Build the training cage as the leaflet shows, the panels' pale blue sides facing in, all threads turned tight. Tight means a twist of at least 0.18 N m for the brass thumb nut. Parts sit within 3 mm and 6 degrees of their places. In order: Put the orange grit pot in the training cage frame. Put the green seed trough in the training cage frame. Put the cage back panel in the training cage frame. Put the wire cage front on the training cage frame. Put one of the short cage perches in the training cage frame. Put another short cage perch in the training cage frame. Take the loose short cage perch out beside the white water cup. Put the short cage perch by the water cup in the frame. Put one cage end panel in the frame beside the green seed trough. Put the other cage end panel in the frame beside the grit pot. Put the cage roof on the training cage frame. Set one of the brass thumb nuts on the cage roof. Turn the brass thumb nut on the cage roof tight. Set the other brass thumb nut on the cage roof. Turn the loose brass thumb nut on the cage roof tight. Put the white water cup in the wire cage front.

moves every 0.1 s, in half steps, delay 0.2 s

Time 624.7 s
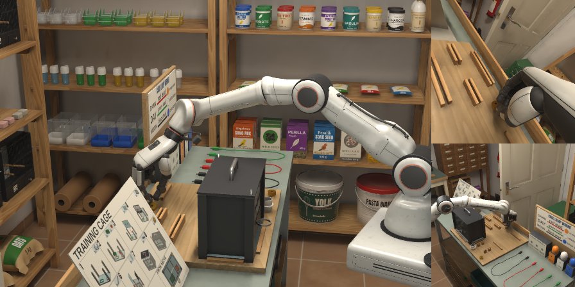C519 R449701722500600500407500463000t523559672i532581676m509574675r486557590l470555581e569612697

R553424443498468499500t498490505i502504503m501502504
R555430438499466497500t498494504i501502502m501501503
R557436437499464497500t500503501i500497501l500500501
R559438433499462497500t500505500i500496500
R562438432497462497500t500505500i500495500m500499500
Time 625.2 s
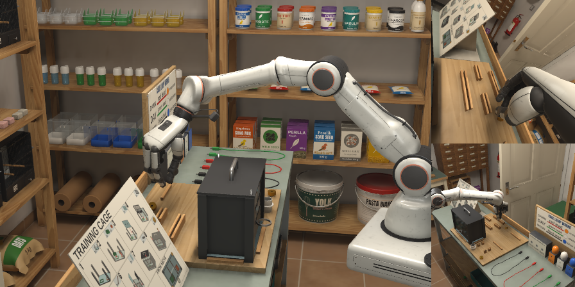C519 R461681708499600500420499440005t521552676i534582678m509574678r486557594l470556585e577598691

R560440431498464495500t500505500i500495500
R561442434498464495500t500504500i500495500
R561442434497462497500t501513496i499494498m499493497r500500498l500500498
R562440432499462497500t503528488i497487494m499487492r500500496l501500496
R562440432500462496500t504532485i496485493m498485491r500500496l501501496
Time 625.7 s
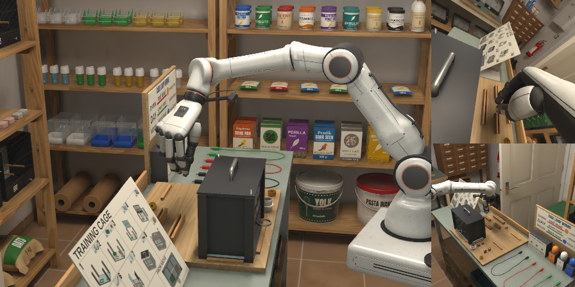C519 R477665689499600500446499416000t522558677i534574678m509573678r486557594l470555585e586588684

R560440431498462495500t502523490i497490495m499489494r500500496l502501496
R559442433498464495500t501514495i498494498m499494497r499500496l501501496
R562442432498462495500t501506497i500498499m500497499r499500496
R562440432499462497500t500498500i501501501m500501501r500501496l500500497
R561442434499462497500r500501496l500500497
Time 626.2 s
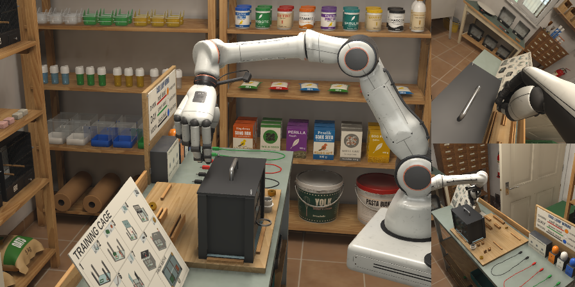C519 R493649671499600500478500402000t521562675i533574677m508572677r486557587l471557578e594581677

R562442432500462496500m500501500r500501497l500501498
R562450430500462496500r499502499l500501500
R565460425498460495500r499502501l500500501
R566488425498460495500r500501502l500500502
R562518430500462496500m500499500r500500502
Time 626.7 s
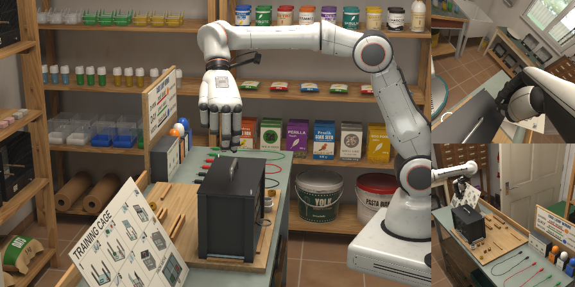C519 R509634652499600501514501401000t522560675i534575678m508573677r486559583l469558575e602577670

R549554446500470496500i499499499l501500501
R530580467499482497500t499501500m501499500
R517580485499490497500
R509564495i500499500
R504540500
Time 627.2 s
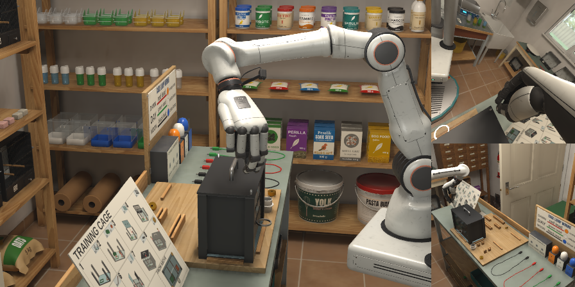C519 R521646637500600501540501408000t522560676i533575678m508573678r486559585l469558577e606574665

R504518501
R504506501
Rt499502500
R502498501
hold
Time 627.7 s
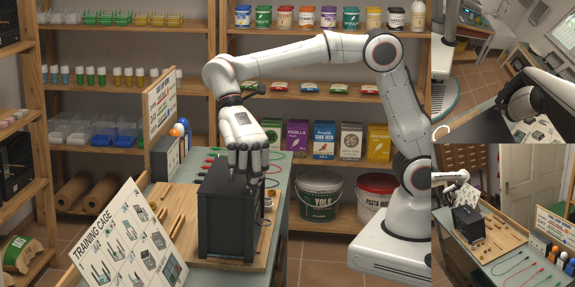C519 R522654637501600501541500409000t522560676i534575678m509573678r486559585l469558577e605575664

R502494501t499501499l501499501
R501472503t499496500i500503500m500504500r500499502l501499502
R496446509500504500500t499486500i500511500m500514500r500500503l500499502
R479438530499514502500t499480501i501517501m500515501r500501505l500499502
R459448555499526502500i500515500m500516500r500501504l500500502
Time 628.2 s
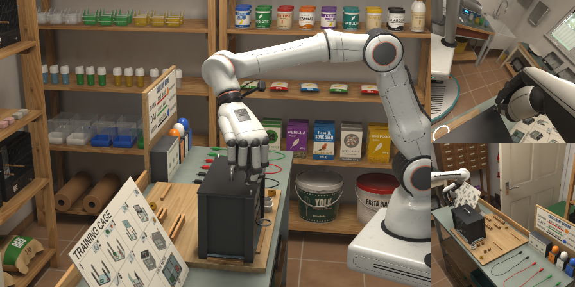C519 R522650637501600500541500409000t521558676i534577678m509576678r486558587l470557579e605575665

R445474573499534502500t501492500m500509500r500500503l500500502
R440504580499536504500r500499502l501500502
R440524581499536504500l501500502
R438532581500538504500r500499502l501500502
R438536579500538504500l500500502
